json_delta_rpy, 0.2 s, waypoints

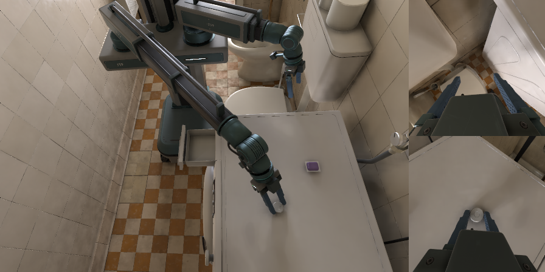R 798 442 870, 42 35 -84, 63 -77 0, 35. L 288 582 839, 13 22 -97, 87 -50 0, 80. Camera 984 306 1638, -50 -12 -86, -3 99 -12

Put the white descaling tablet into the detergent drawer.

{"right": {"position": {"x": 0.3, "y": 0.0, "z": 0.0}, "grip": 0.01}, "left": {"position": {"x": 0.0, "y": -0.1, "z": 0.4}}}
